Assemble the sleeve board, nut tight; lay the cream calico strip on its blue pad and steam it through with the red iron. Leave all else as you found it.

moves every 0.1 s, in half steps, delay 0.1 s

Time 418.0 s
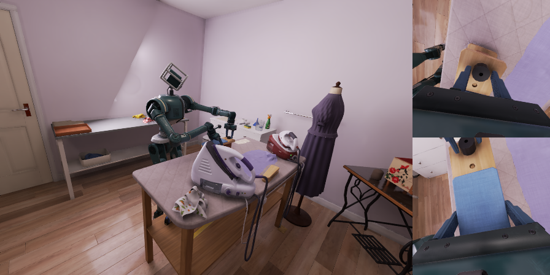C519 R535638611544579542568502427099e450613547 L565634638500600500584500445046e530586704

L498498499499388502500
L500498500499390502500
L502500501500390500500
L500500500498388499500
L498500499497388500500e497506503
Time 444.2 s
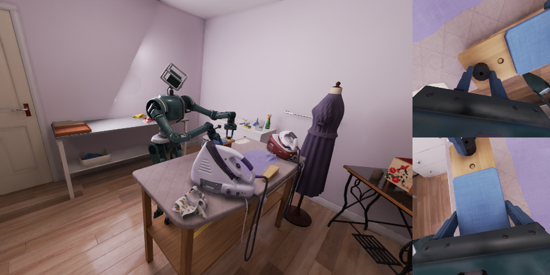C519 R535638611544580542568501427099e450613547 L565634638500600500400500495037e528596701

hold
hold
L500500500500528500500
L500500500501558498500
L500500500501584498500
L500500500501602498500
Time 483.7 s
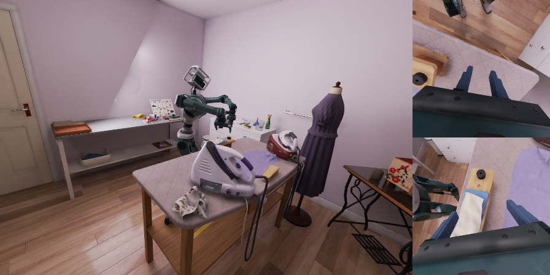C519 R546606602523579556592501461109e457546571 L576622689500600501557500582038e558559758

B548531547
B552534551
B553536552
B552535552
B549532549
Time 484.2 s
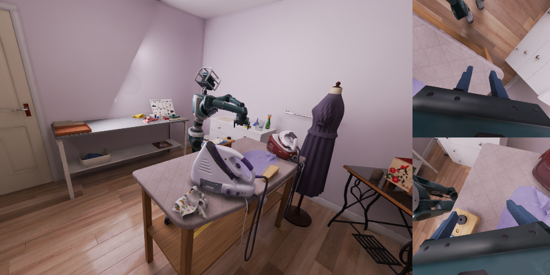C519 R595606641511580560598501481109e517546593 L606623732499600500540500592038e575559798

B545529544
B538524537
B528518528
B518512518
R495500496501500498500 B508505508
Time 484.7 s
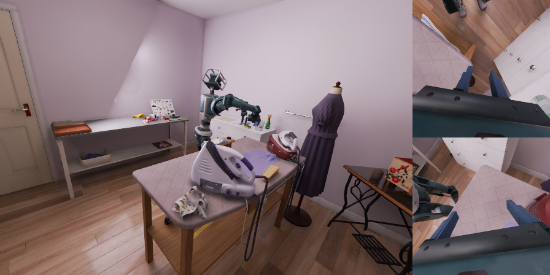C519 R621606669503580560600501493109e549546612 L620623761499600500528500596038e581559823

hold
R498500496
hold
hold
hold
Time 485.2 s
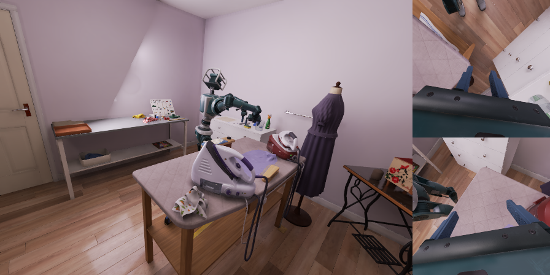C519 R620606669503579561600501494109e549546612 L620623760499600500528500596038e581559823

hold
hold
L490498512
L477494528500502500500
L461490551
L445486569500504500500
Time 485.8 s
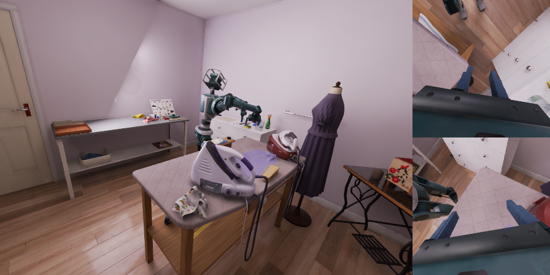C519 R621606669503579561600501494109e549546612 L617622763499600500528500596038e579558826

L438484578500504500500
L435484581500504500500e439484580
L434486583502504501500
L432486582502504501500
L434484583502504501500
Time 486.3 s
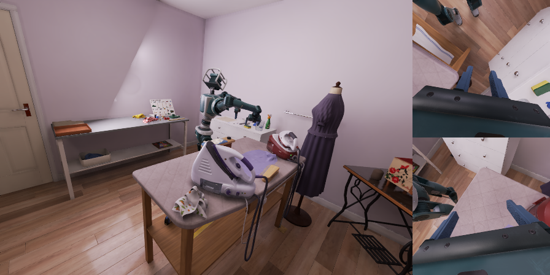C519 R621606669503579561600501494109e549546612 L601618784500600500531500595038e564555848

L434484583502504501500
L433484585502504501500
L432484582e393504557
L432484582502504501500e388508548
L434484583502504501500e382516540
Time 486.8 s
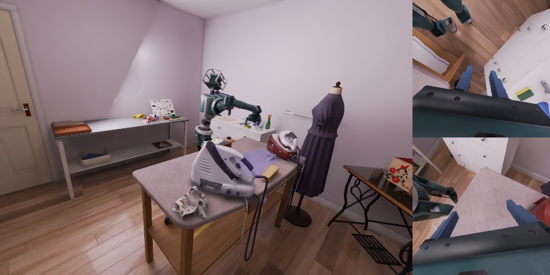C519 R621606669503579561600501494109e549546612 L582614806500600500534500594038e539556866

L433484585502504501500e376524530
L432484582502504501500e375528519
L434484580502504501500
L439484574500504503500
L454488558
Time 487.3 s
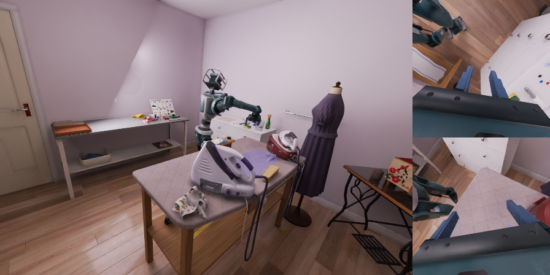C519 R621606669503579561600501494109e549546612 L564609827501600500538500592038e505563873

L471492538
L486496520
L498498506502500501500
hold
hold
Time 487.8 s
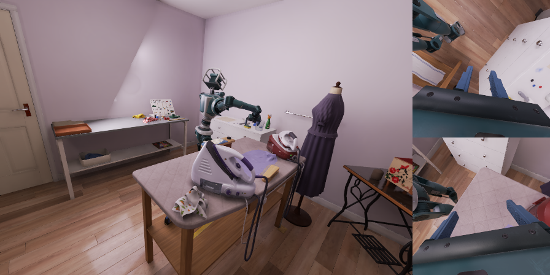C519 R621606669503579561600501494109e549546612 L557607836500600500539500592038e493568871

hold
R503496500502504501500
R513490497510516503500
R525480495521534507500e487506497
R537468489531550513500e481512495
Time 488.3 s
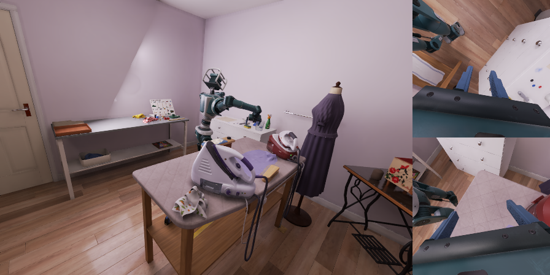C519 R623605669507576564599503485109e549546612 L557607836500600500539500592038e493568871

R552454478542564519500e477516494
R565446463553576523500e469520493
R572438441566586526500e467524493
R574438416575588528500e464528493 L500500500
R574442392583588532500e467534493
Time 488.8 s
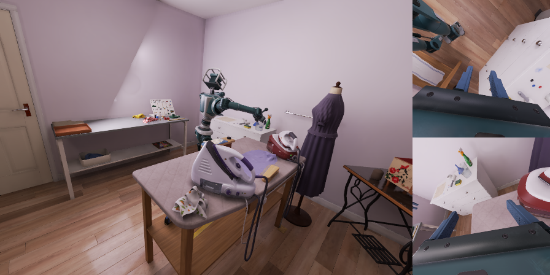C519 R639591658544546577565542437109e542551610 L557607836500600500539500592038e493568871

R567450371591586534500e467540493
R554464356597582531500e468542494
R537482352595574527500e471538497
R523498353592566524500e476538498
R511512371583554519500e480536499
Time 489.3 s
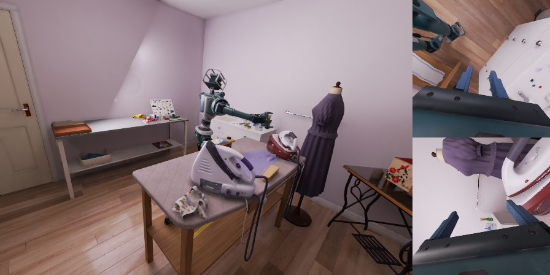C519 R653581622587509548503597476109e534561609 L557607836500600500539500592038e493568871

R503520393569544513500e482532500 L500500500
R499522419552532509500e490528500
R498518446536520507500e494514501
R499510473519510502500
hold
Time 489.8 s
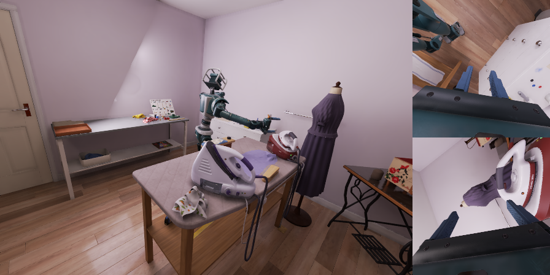C519 R654586599598501520493596528109e530568609 L557607836500600500539500592038e493568871

hold
hold
hold
R506506502500500500460
R517516504500500500460
R533532507500500500460
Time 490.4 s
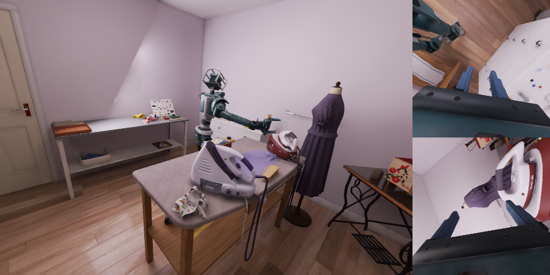C519 R655587599598501519494595529102e531569609 L557607836500600500539500592038e493568871

R548546508499500502460
R558556512500500500464
R564562514
R562562513
R556554510
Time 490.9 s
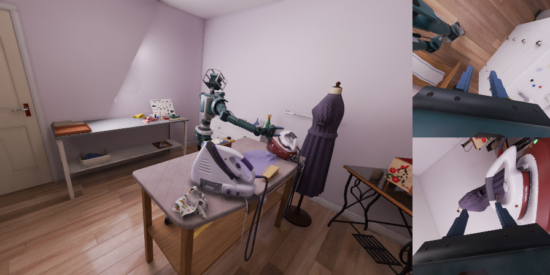C519 R669601601598501520494595529057e545575608 L557607836500600500539500592038e493568871

R540538508
R525524505
R512512502
R504506501e510492500
Re504492501
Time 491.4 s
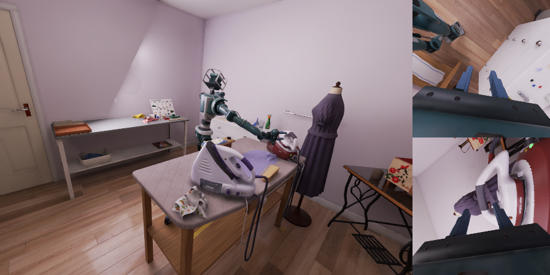C519 R677609603598501519494595529052e559575610 L557607836500600500539500592038e493568871

hold
hold
hold
R509500502500500500497
R519500505
R534500510
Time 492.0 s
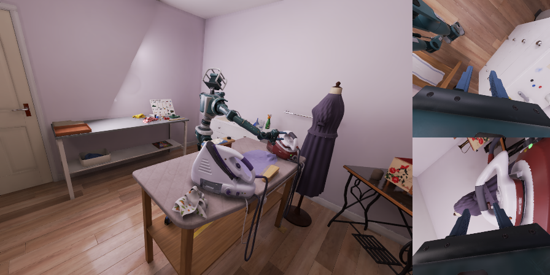C519 R678609603598501519493595529051e560574610 L557607836500600500539500592038e493568871

R544500510500498500500
R552500512
R552502512e556502523 Le499500502
R549502512e546510523
R546504510
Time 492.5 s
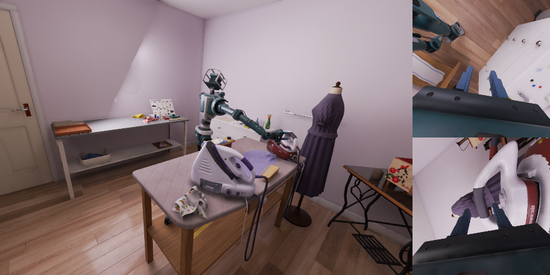C519 R691609606598501521493595529049e575573616 L557607836500600500539500592038e493567871

R546498510500500500500
R544500510
R536500507
R529500506
R519500502
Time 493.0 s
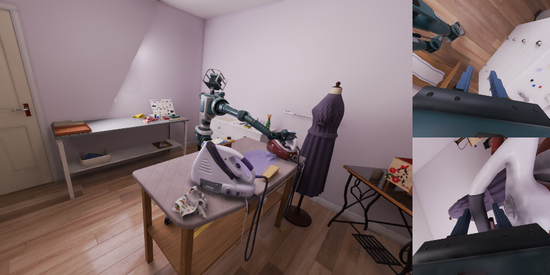C519 R702609608598501521493596529049e587576622 L557607836500600500539500592038e493567871

R512500502
hold
hold
R498500499500500500460
R500500500500500500460
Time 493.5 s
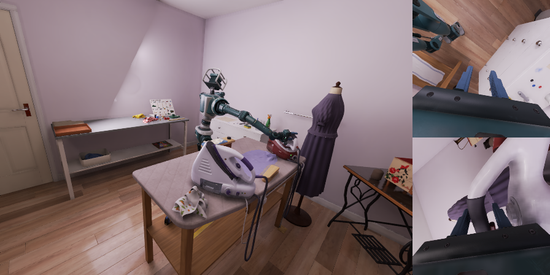C519 R704610609598501521493596529049e588576624 L557607836500600500539500592038e493567871

R500500500500500500460
R500500500500500500460
hold
hold
hold
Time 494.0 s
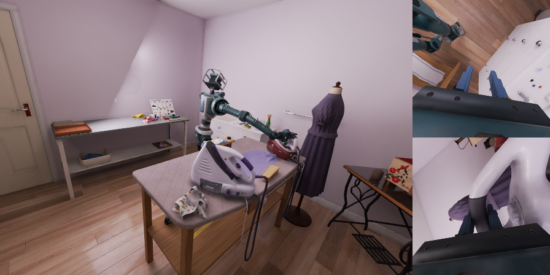C519 R704609609598501521493595529028e588576624 L557607836500600500539500592038e493567871

hold
R500498500
R500490497
R499476494
R499460489
R487448484497502497500
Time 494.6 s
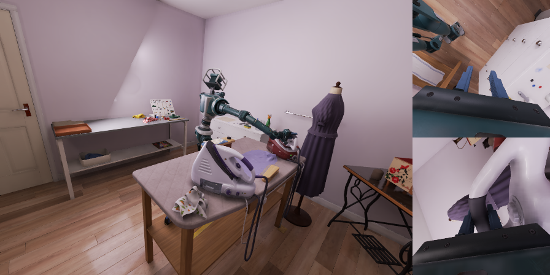C519 R705608609598502522492595529027e587575623 L557607836500600500539500592038e493568871

R471450479495502496500
R444458483495500496500
R420470481491500495500
R404478478488500495500
R400484477488498495500
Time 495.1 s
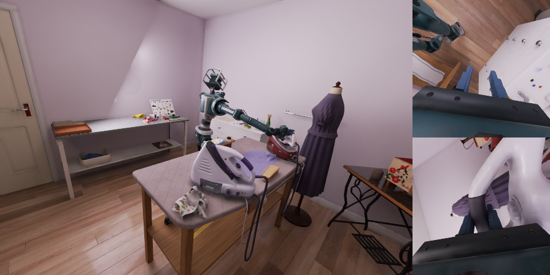C519 R688600602598502520494598518027e567572612 L557607836500600500539500592038e493567871

R404484478487498494500
R410486480487500494500e406512485
R432486488491500495500
R455488494497500497500
R480490499
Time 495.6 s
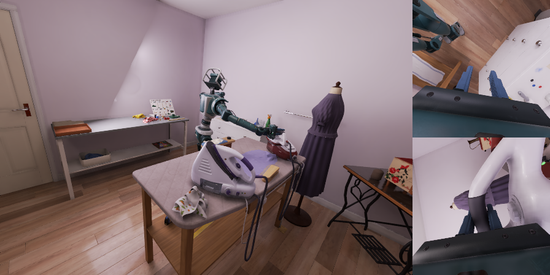C519 R668598597598502520497600507027e546574608 L557607836500600500539500592038e493567871

R496490502501498498500
R500492503
hold
hold
B499501498
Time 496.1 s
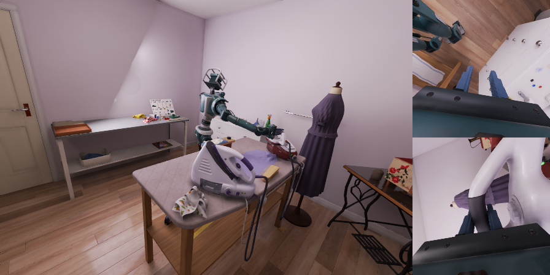C519 R668598597598501521498600506027e546574608 L557607836500600500539500592038e493567871

B497505493
B494510485
B492515477
B489520470
B487525464
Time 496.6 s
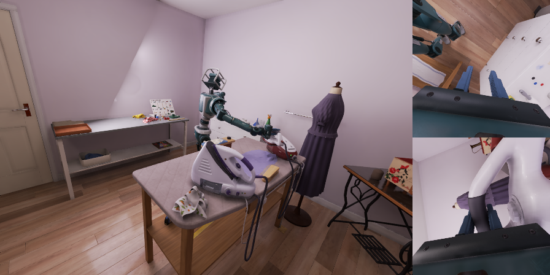C519 R656598593599501516498600507027e537574610 L558607837500600500544500590038e496567875

B485529458
R495492503503502500500 B484532453
B483534450
B482537446
R499494502502500501500 B482538445
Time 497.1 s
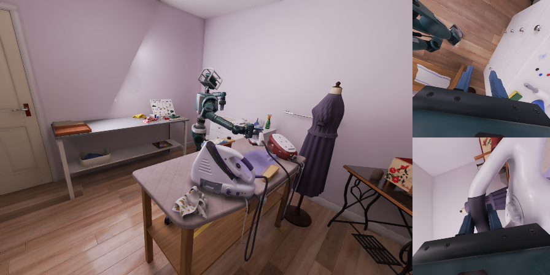C519 R612598585600501497500600507027e496574625 L563607843500600500561500580038e509567893

R500494503 B481538445
B481537445
R500494503503502500500 B482536447
B483534451
R500494503 B484532454
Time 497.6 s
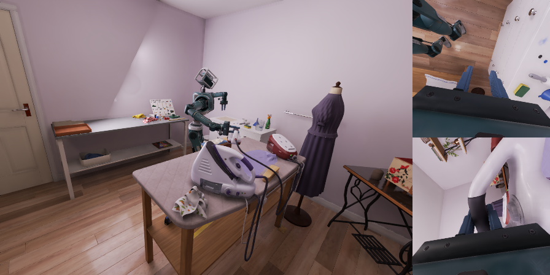C519 R569598584598501478500600507027e466574643 L568607847500600500574500567038e523567905

B486527459
B488523465
B490519472
B493515479
B495510486
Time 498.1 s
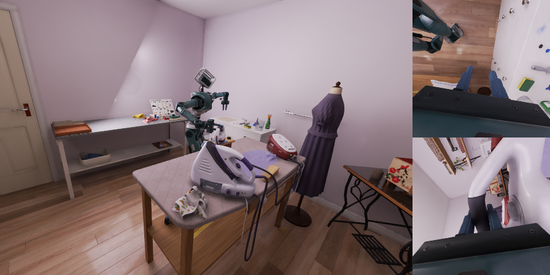C519 R539598589594501465501600507027e442574663 L573607850500600500582500557038e537567914

hold
R500496500
hold
hold
hold
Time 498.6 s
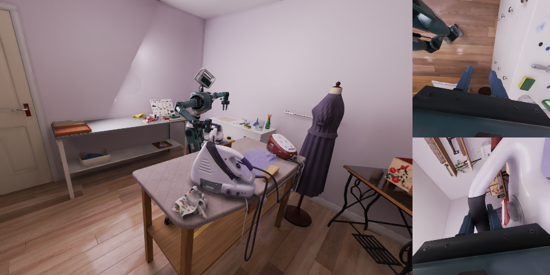C519 R535598590593501464502600507027e439574666 L573607850500600500583500555038e539567915

hold
hold
hold
hold
hold
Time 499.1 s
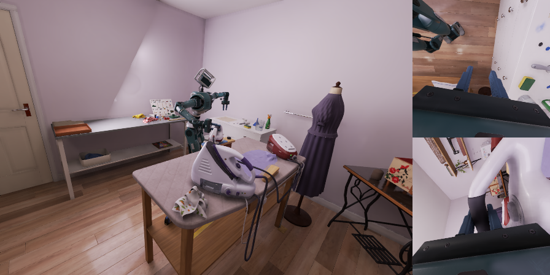C519 R535598590593501464502600507027e439574666 L573607850500600500583500555038e539567915

hold
hold
hold
hold
hold
hold
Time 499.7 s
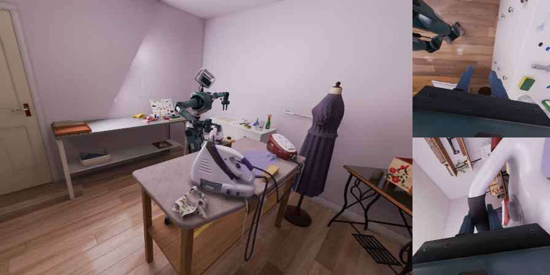C519 R535598590593501464502600507027e439574666 L573607850500600500583500555038e539567915

hold
R492492501500506500500
R477490499500512500500
R460486498500522500500
R447482495499530502500
R440482494496534502500
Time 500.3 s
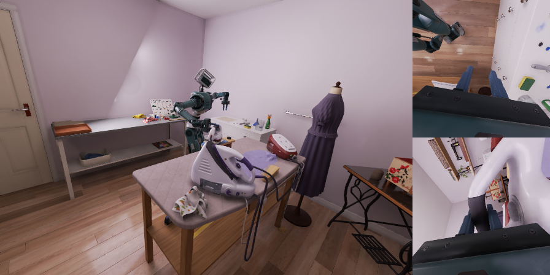C519 R529597589588501452502600505027e432578672 L573607850500600500583500555038e539567915

R438486493496534502500
R454496490499528502500
R476502485500518500500
R498514477498510499500
R507522472
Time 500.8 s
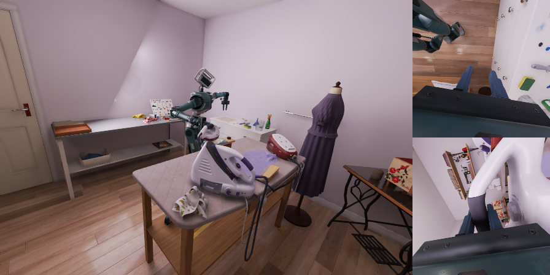C519 R518596586574501433500600501027e427590679 L573607850500600500583500555038e539567915

R506526474
R498524480
R492520488
R492514494
R494514498
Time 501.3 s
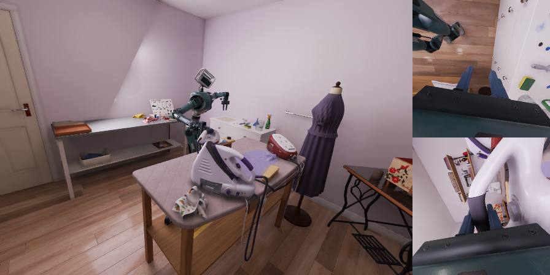C519 R518604579573500431500600500027e432594676 L573607850500600500583500555038e539567915

R496514499
R497514500
R500514500
hold
hold
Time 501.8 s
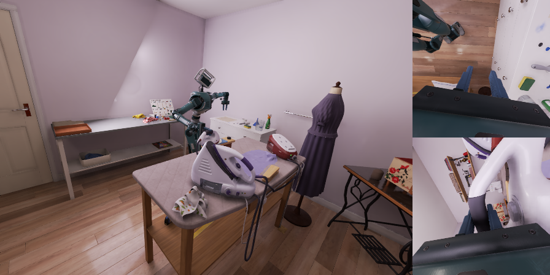C519 R517606579573499432503600502027e432595676 L573607851500600500583500555038e539567915

hold
hold
hold
R500516500496502507525
R502514501
R502510501498500506500
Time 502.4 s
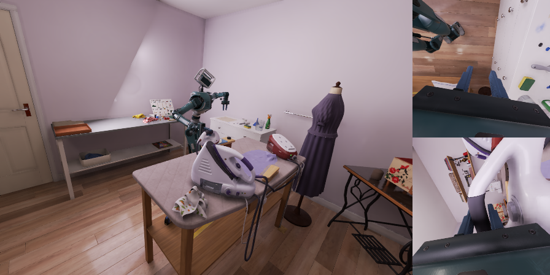C519 R517607579573499431502600501035e432595676 L573608851500600500583500555038e539567915

R500502503
R501500506499498502500
R504502508500496500500
R507502511
R507502511500496500500
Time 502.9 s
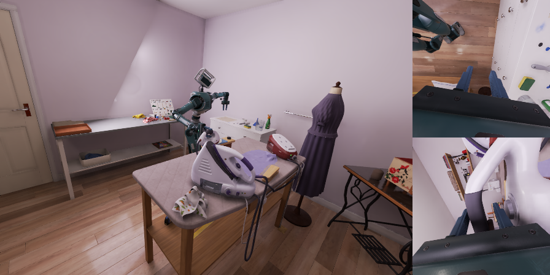C519 R518607580574500433501600500052e432595676 L573607851500600500583500555038e539567915

R505502509500496500500
R504502508502496501500
hold
hold
hold
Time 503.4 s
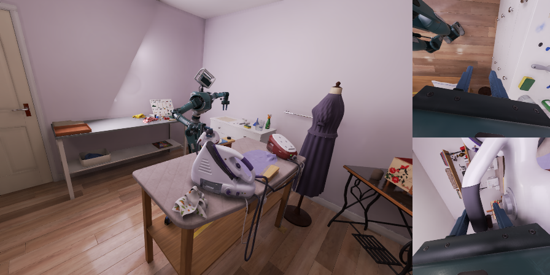C519 R519608582576501435500600501052e431594676 L573607851500600500583500555038e539567915

R500500500500500500460
R500500500500500500460
R500500500500500500460
R500500500500500500460
R500506500500500500490
R500508500500500500490
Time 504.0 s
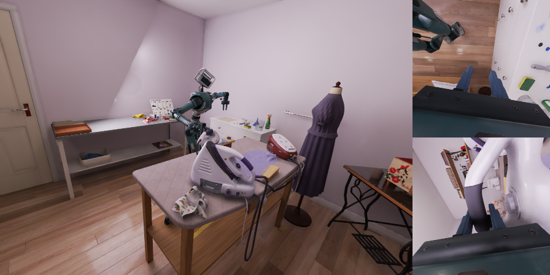C519 R519607583576500435500600500034e431593676 L573607851500600500583500555038e539567915

R500508500502500501490
R500508500502500501490
hold
hold
hold
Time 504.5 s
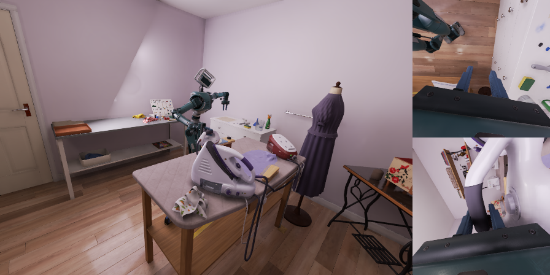C519 R519607583576500435500600500034e431594676 L573607851500600500583500555038e539567915

hold
hold
hold
hold
hold
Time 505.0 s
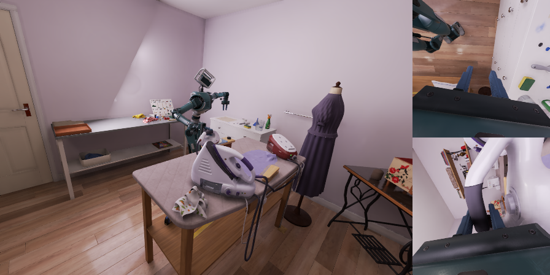C519 R519607583576500435500600500033e431593676 L573607851500600500583500555038e539567915

hold
hold
hold
hold
hold
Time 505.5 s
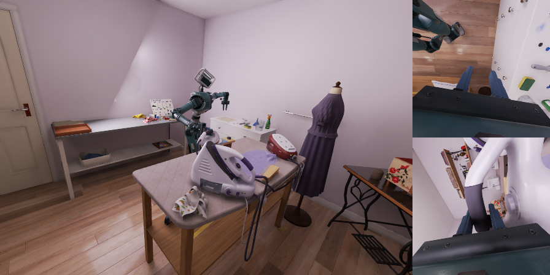C519 R519607583576500435500600500033e431593676 L573607851500600500583500555038e539567915

hold
hold
hold
hold
hold
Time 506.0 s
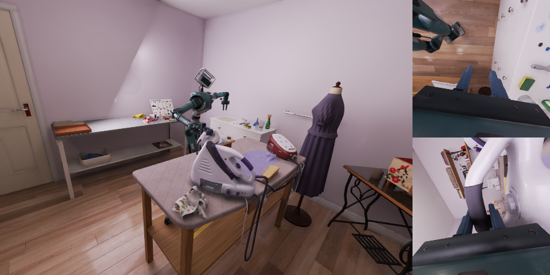C519 R519607583576500435500600500033e431593676 L573607851500600500583500555038e539567915

hold
hold
hold
hold
hold
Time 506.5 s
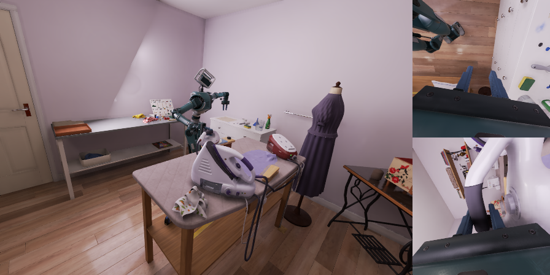C519 R519607583576500435500600500033e431593676 L573607851500600500583500555038e539567915

hold
hold
hold
hold
hold
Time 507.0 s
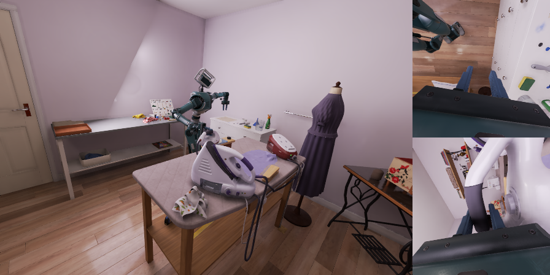C519 R519607583576500435500600500033e431593676 L573607851500600500583500555038e539567915

hold
hold
hold
hold
hold
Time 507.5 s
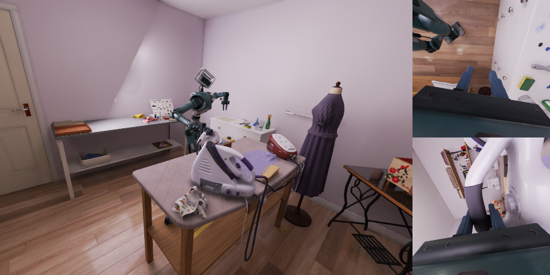C519 R519607583576500435500600500033e431593676 L573607851500600500583500555038e539567915

hold
hold
hold
hold
hold
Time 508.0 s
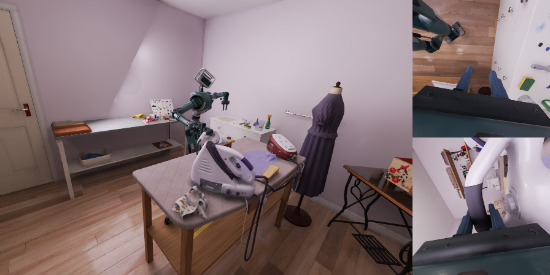C519 R519607583576500435500600500033e431593676 L573607851500600500583500555038e539567915

hold
hold
hold
hold
hold
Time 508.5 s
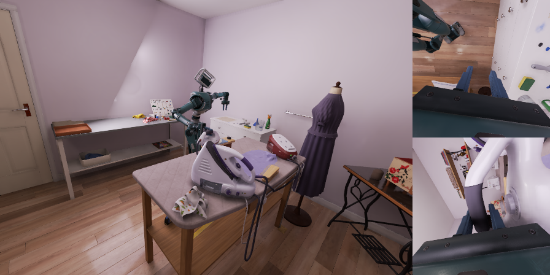C519 R519607583576500435500600500033e431593676 L573607851500600500583500555038e539567915

hold
hold
hold
hold
hold
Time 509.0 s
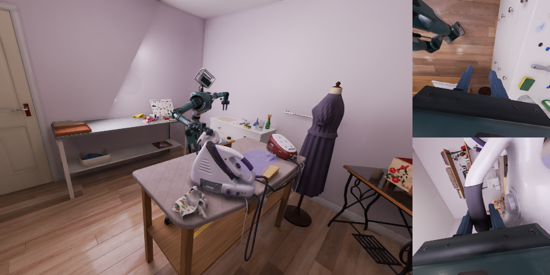C519 R519607583576500435500600500033e431593676 L573607851500600500583500555038e539567915

hold
hold
hold
hold
hold
